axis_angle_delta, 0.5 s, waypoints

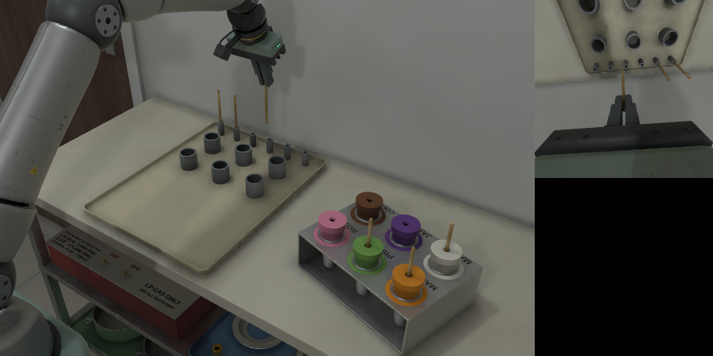R 755 39 208, 34 1 -94, 0 100 0, 5. Base. Camera -154 -628 735, 66 49 -57, 58 -81 -2

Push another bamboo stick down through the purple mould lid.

position: -7.7 -18.3 2.1; rotation: -0.17 0.95 -0.28 0.2; gripper: 0.0
base: 0.0 0.0 0.0
